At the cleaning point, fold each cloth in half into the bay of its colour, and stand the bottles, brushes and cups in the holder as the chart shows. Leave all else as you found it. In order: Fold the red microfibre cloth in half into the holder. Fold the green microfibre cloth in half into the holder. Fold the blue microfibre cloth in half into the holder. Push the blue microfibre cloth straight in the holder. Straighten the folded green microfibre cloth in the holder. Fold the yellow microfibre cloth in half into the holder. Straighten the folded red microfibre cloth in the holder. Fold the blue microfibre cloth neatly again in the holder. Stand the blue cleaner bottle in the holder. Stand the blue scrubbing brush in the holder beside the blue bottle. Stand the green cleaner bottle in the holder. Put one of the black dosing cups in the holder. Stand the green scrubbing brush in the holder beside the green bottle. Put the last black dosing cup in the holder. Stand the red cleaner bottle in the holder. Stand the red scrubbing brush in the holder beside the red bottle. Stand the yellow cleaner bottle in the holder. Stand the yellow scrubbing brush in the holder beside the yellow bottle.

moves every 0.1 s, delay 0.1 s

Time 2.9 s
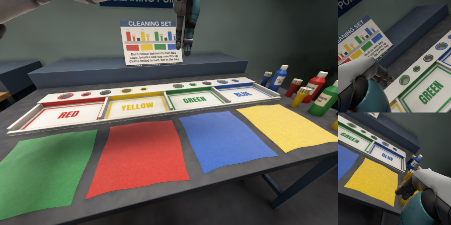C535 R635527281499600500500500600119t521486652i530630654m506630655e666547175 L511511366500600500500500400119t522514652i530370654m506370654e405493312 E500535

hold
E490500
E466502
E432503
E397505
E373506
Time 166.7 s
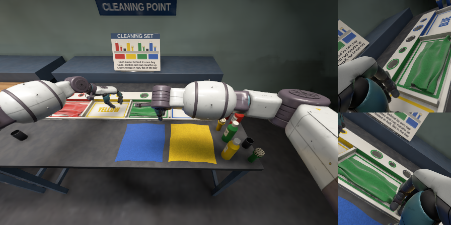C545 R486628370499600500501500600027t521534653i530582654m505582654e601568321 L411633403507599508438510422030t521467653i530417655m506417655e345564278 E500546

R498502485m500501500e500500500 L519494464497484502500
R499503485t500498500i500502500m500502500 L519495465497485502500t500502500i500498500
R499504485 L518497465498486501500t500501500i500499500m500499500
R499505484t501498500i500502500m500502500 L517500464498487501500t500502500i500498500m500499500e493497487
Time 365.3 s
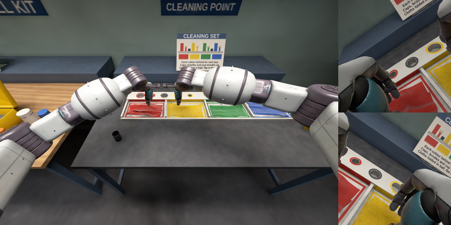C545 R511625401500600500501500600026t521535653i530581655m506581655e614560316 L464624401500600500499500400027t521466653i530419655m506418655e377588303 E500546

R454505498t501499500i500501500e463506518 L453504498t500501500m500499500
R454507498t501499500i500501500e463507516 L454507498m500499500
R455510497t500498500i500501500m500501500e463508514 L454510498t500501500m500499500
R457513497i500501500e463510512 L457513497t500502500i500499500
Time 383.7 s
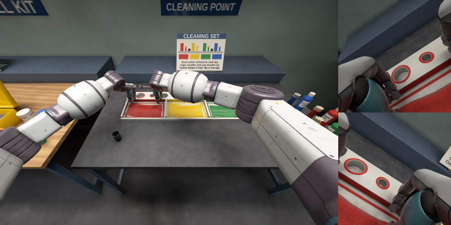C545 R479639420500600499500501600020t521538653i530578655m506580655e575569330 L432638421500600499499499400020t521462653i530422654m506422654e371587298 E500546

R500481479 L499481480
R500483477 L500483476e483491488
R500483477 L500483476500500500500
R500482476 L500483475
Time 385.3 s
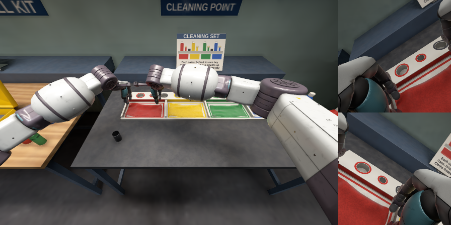C545 R479624402500600499501501600020t521538653i530578655m506579655e586562328 L432623402500600500499500400020t521462653i530422654m505422654e358581288 E500546

B500491500
B500489500
B500487500
B500485500
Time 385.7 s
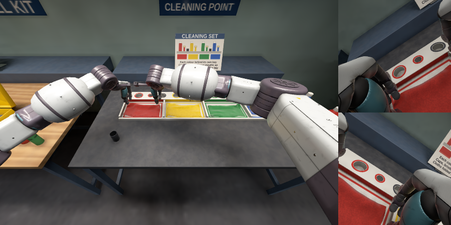C545 R479624402500600499501501600020t521538653i530578655m506579655e585562328 L432623402500600500499500400020t521462653i530422654m505422654e357581288 E500546

B500482500
B500480500
B500478500
B500476500
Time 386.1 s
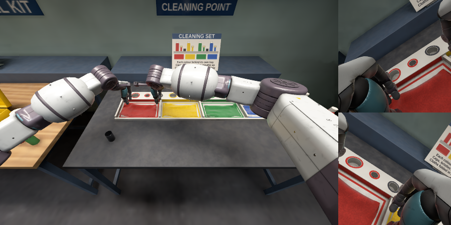C545 R479624402500600499501501600020t521538653i530578655m506579655e585562328 L432623402500600500499500400020t521462653i530422654m505422654e357581288 E500546

B500474500
B500473500
B500471500
B500469500
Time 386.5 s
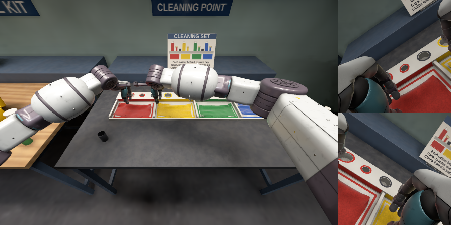C545 R479624402500600499501501600020t521538653i530578655m506579655e584562328 L432623402500600500499500400020t521462653i530422654m505422654e357581288 E500546

B500467500
B500466500
B500464500
B500463500
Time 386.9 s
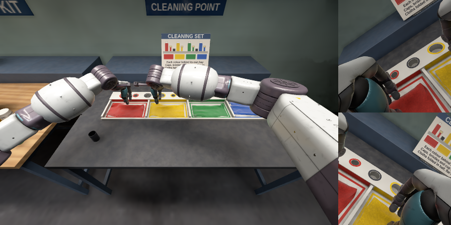C545 R479624402500600499501501600020t521538653i530578655m506579655e584562328 L432623402500600500499500400020t521462653i530422654m505422654e356581288 E500546

B500462500
B501461500
B501460500
B500459500
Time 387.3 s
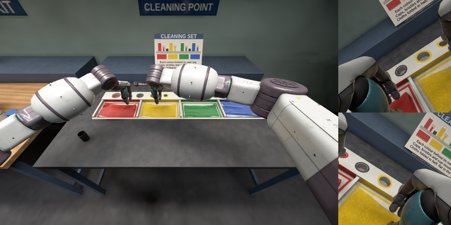C545 R479624402500600499501501600020t521538653i530578655m506579655e584562328 L432623402500600500499500400020t521462653i530422654m505422654e356581288 E500546

B500458500
B500457500
B500457500
B500457500
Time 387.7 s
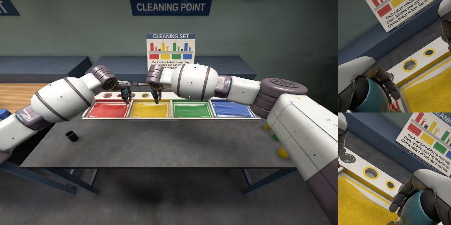C545 R479624402500600499501501600020t521538653i530578655m506579655e584562329 L432623402500600500499500400020t521462653i530422654m505422654e356581288 E500546

B500456500
B500456500
B500456500
B500456500
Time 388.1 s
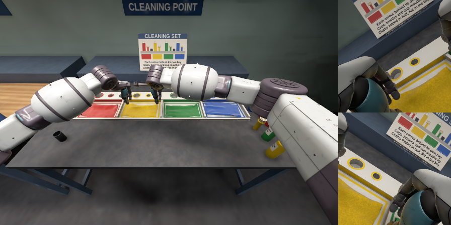C545 R479624402500600499501501600020t521538653i530578655m506579655e584562328 L432623402500600500499500400020t521462653i530422654m505422654e356581288 E500546

B500456500
B500456500
B500457500
B500457500
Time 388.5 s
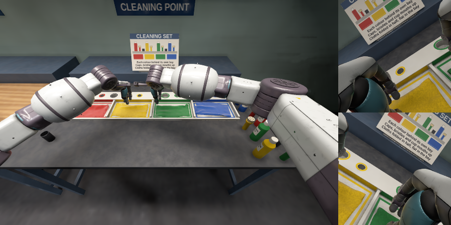C545 R479624402500600499501501600020t521538653i530578655m506579655e584562328 L432623402500600500499500400020t521462653i530422654m505422654e356581288 E500546

B500458500
B500459500
B500460500
B500461500
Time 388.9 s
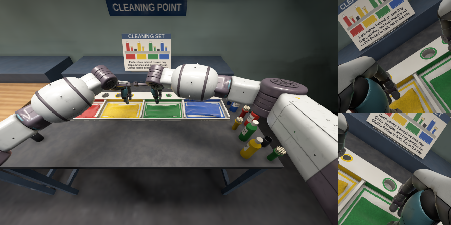C545 R479624402500600499501501600020t521538653i530578655m506579655e584562328 L432623402500600500499500400020t521462653i530422654m505422654e356581288 E500546

B500462500
B500463500
B501464500
B501466500
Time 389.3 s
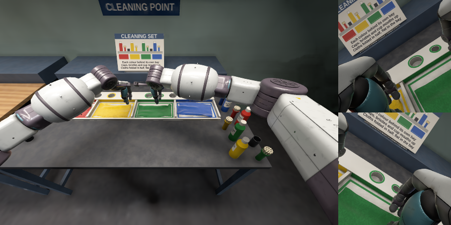C545 R479624402500600499501501600020t521538653i530578655m506579655e584562328 L432623402500600500499500400020t521462653i530422654m505422654e356581288 E500546

B500467500
B500469500
B500471500
B500473500
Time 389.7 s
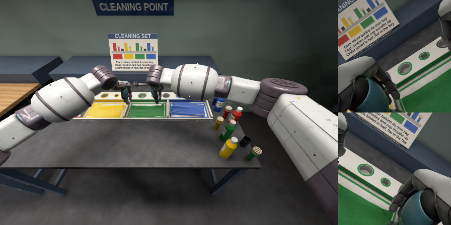C545 R479624402500600499501501600020t521538653i530578655m506579655e584562328 L432623402500600500499500400020t521462653i530422654m505422654e356581288 E500546

B500474500
B500476500
B500478500
B500480500
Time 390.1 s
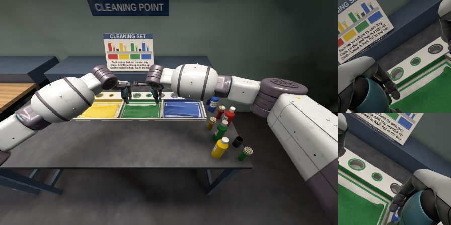C545 R479624402500600499501501600020t521538653i530578655m506579655e585562328 L432623402500600500499500400020t521462653i530422654m505422654e357581288 E500546

B500482500
B500485500
B500487500
B500489500
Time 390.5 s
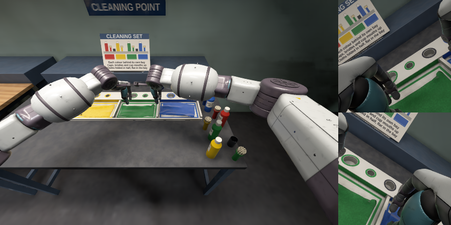C545 R479624402500600499501501600020t521538653i530578655m506579655e585562328 L432623402500600500499500400020t521462653i530422654m505422654e357581288 E500546

B500491500
B500494500
B500496500
hold
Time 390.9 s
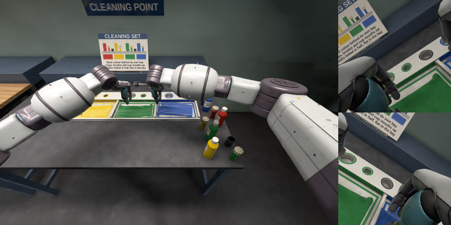C545 R479624402500600499501501600020t521538653i530578655m506579655e585562328 L432623402500600500499500400020t521462653i530422654m505422654e358581288 E500546

hold
hold
R508501499t500499500i500501500 L508501499t500501500i500499500m500499500
R519501499m500501500 L519501499t500502500
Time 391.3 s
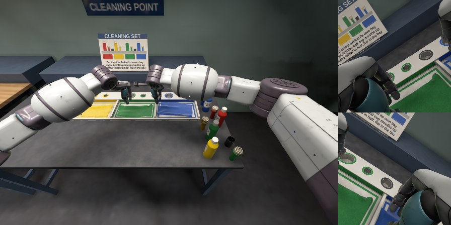C545 R479624402500600499501501600020t521538653i530578655m506579655e586562328 L432623402500600500499500400020t521462653i530422654m505422654e358581288 E500546

R532502498t500498500 L533502498
R541502498i500501500e535498487 L541502498i500499500m500498500
R545504498i500501500e538497485 L545503497t500501500i500499500
R545503498500500500500t500499500e537497484 L545503497t500501500i500498500
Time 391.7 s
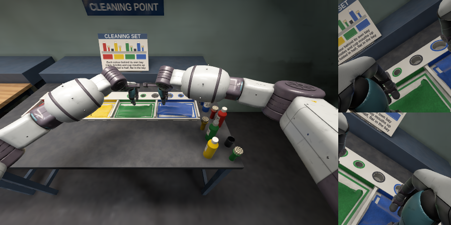C545 R493625401500600499501501600023t521536653i530579655m506580655e595562325 L445624401500600500499500400023t521464653i530421654m505420654e363584292 E500546

R543504497t500499500i500501500m500501500e536499482 L544503497
R544503497e536498481 L544503497t500502500i500498500m500499500
R544503497500500500500t500498500i500502500m500502500e535497480 L545502498
R544503497t500499500i500501500e534498479 L545504497m500498500
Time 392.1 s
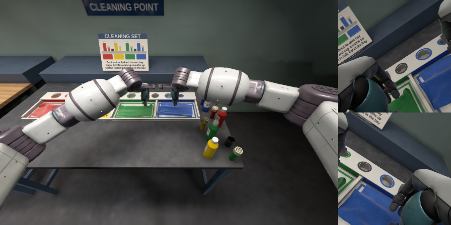C545 R510626400500600500501500600025t521535653i530580655m506581655e610561318 L463625400500600500499500400026t521465653i530419654m505419655e374588300 E500546

R544503498500499500500t500498500i500502500m500502500e533497478 L545503497
R543503498t500499500i500501500e531497478 L543503497t500501500i500499500
R536502498t500498500i500502500e525497482 L536503498
R526501499e518498486 L526501499
